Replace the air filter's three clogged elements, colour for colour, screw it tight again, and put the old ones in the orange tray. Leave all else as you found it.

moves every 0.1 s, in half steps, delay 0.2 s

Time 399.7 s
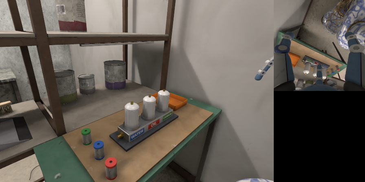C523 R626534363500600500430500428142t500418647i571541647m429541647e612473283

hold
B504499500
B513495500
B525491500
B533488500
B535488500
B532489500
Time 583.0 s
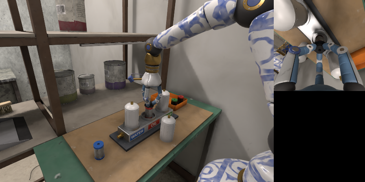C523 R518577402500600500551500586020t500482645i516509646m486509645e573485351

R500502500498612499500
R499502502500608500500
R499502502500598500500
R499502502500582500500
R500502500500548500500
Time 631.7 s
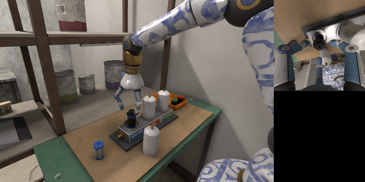C523 R498574383500600499600500495065t500460646i535520646m465520646e561485340

R502508501t500502500i498499500m502499500
R503516500t500508500i493496500m507496500
R500518500t500511500i490494500m510494500
R500514500t500511500i490494500m510494500
Rt500511500i490494500m510494500
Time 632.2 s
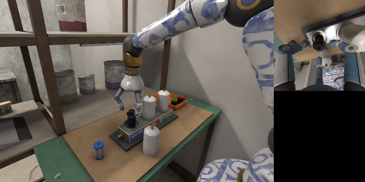C523 R498576383500600500600500495061t500462646i534519646m466519646e561485340

Rt500511500i490494500m510494500
Rt500511500i490494500m510494500
Rt500501500i498499500m501499500
Rt500505498i493496497m507496497
Rt500510494i487493492m513493492
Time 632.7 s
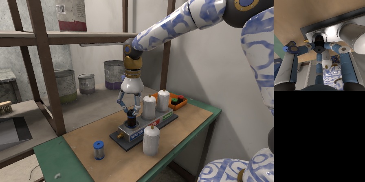C523 R498578383500600500600500495030t500478646i520512647m480512646e560485340

Rt500517493i480489489m520489489
Rt500516493m518490490
hold
Ri483490490
R500498500500482500500
R500498500500450500500
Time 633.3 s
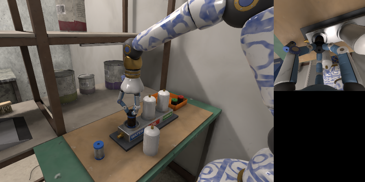C523 R498578383500600500600500495020t500481646i515509645m484509645e560485340

R500498500500422500500
R500498500500402500500
R499498502500394500500
R499498502499390502500
R500498500499388502500e513502522
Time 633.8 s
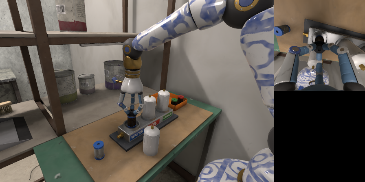C523 R498578383500600500584500554020t500482646i515509645m484509645e561485342

R498498499502390501500
R497498500502390501500
R497498500499390502500
R497498500499390502500
R498498499500390500500
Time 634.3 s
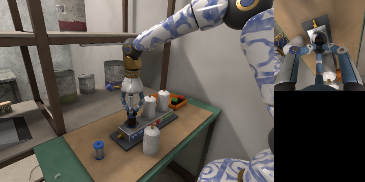C523 R498578383500600500496500600020t500482646i514509645m483509645e564486347

R498498499500390500500e513508522
R498498499499390502500i485489491m519492490
R498498499500390503500
R497498498502390501500
R497498498500388500500
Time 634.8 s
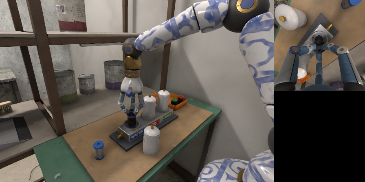C523 R498578383500600500418500558020t500481646i515509645m484508645e567488352

R498498499499388502500
R500498497499392502500e516512529
R500498497500392500500
R500498497500390500500
R500498497499390502500
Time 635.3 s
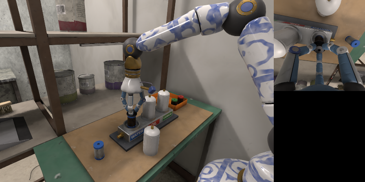C523 R498578383500600500413500451020t500481646i515508645m484509645e571490358

R500498497499390502500
R500498497500390503500i483491490m517491490e516520532
R500498497500398503500
R501498498500408500500
R500498497500434500500
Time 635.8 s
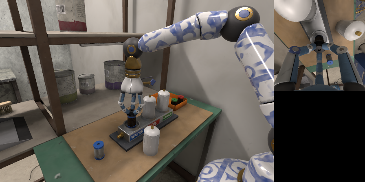C523 R498578383500600500497500400020t500481646i516508645m485509645e575494365

R500498497500470500500
R500498497500492500500
hold
hold
R500498497500504500500t500508497i491495496m509495496
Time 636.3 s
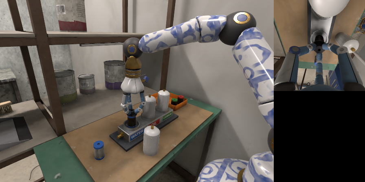C523 R498578383500600500535500406020t500481646i515508645m485509645e576497369

R501498498500508500500t500499500i499500500m501500500
R501498498500518500500i501500500m499500500
R500498500498534499500t500499500i501501500m499501500
R500500500498564499500t500499499i501502499m498501499
R499500502500594500500t500498499i501502499e491484478
R499500502500608500500t500498500m498501500
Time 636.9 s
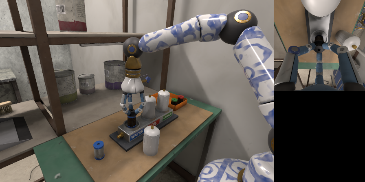C523 R498577383500600500522500402024t500479646i518508646m483510646e575496368

R500500503500610500500i501501500m499500500
R500500500500610500500i502501501m499501501
R500498500498610499500t500499500i502501501m499501501
R499500502498612499500
R500500500498612499500t500499500i501501500m499501500e488490479
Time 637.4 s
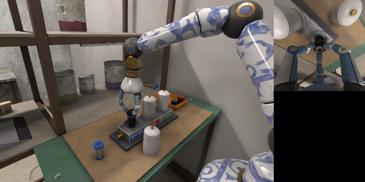C523 R498578383500600500433500426028t500477646i519511646m481511645e572491361

R501500498500610500500i501501500m498500500
R500498500501610498500
R500498500500612497500
R500500500498610499500
R502500501500610500500m500501500
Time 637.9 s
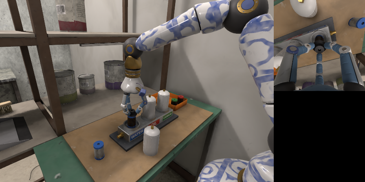C523 R498578383500600500402500520032t500476646i521512646m479512646e569488354

R500500500500610500500e492496484
R500500500500610500500
R500500500500610500500
R500498500501612498500
R500498500501612498500
